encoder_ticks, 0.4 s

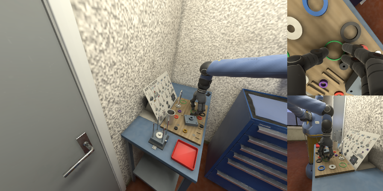R joints 110 34 -123 89 -70 17 -57, 854 -273 44, -1 -1 -100, -93 -35 1, 30, tips 0 -26 177, 15 25 178, -15 26 178. Torso joints 633. Base. Camera 145 12 618, 81 17 -56, 20 -98 0
3303,2434,653,3065,1250,2238,1396,30,0,-26,177,15,25,178,-15,26,178,633,0,0,2048

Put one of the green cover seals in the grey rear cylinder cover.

3336,2442,684,3128,1219,2244,1499,15,0,-14,173,15,16,175,-15,16,175,634,0,0,2048
